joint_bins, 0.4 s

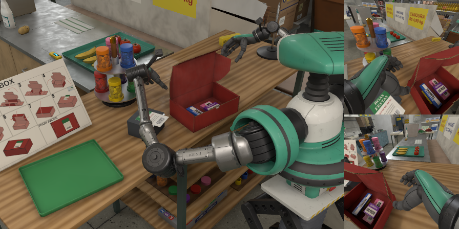R joints 69 50 -41 83 94 -64 24, 617 -196 1093, -7 66 -75, 99 16 5, 63, tips 15 8 124, 21 85 126, 4 85 125, -13 86 121, -27 88 109. L joints 61 47 -30 89 84 -68 31, 605 186 1092, -4 -66 -75, -99 11 -5, 63, tips 15 -8 124, 21 -85 125, 4 -86 125, -13 -86 121, -27 -88 109. Torso joints 256. Base. Camera -465 850 1820, 68 -46 -58, -56 -83 -1

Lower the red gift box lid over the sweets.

145 95 125 77 141 102 76 166 128 128 128 128 128 128 128 128 128 128 128 128 128 128 128 147 102 121 85 142 111 80 167 128 128 128 128 128 128 128 128 128 128 128 128 128 128 128 128 128 128 128
